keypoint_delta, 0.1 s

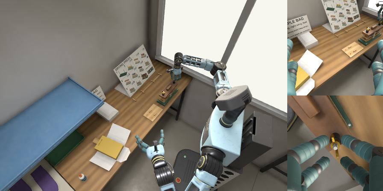R 254 1073 1034, 0 100 0, -32 0 95, 16, tips 18 -16 131, 19 16 131, -19 16 131, -19 -16 131. L 22 828 382, -23 33 92, 97 1 24, 112, tips 19 66 131, 19 -66 131, -19 -66 131, -19 66 131. Base. Camera 1231, -1 78 62, 100 1 0

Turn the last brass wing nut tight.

R499505499503500507498499495t500500500i500499500m500501500r500500500 L500500500 B500500500
